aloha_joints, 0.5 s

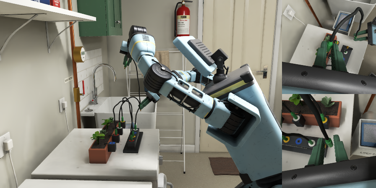R joints 137 50 -104 115 -114 45 44, 598 -146 1018, 65 40 -64, 55 -83 5, 21. L joints 148 15 -71 63 -84 83 -14, 613 21 1306, 51 -46 -73, -84 -43 -32, 11. Torso joints 376. Base. Camera 44 1334 1447, 34 -91 -22, -94 -34 -2
[2.588, 0.264, -1.239, 1.103, -1.474, 1.448, -0.249, 0.10, 2.389, 0.873, -1.810, 2.005, -1.994, 0.793, 0.768, 0.19, 0.376, 0.000, 0.000, 0.000]

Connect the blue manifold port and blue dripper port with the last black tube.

[2.545, 0.352, -1.248, 1.258, -1.508, 1.395, -0.132, 0.00, 2.378, 0.853, -1.802, 2.024, -2.045, 0.823, 0.845, 0.00, 0.376, 0.000, 0.000, 0.000]
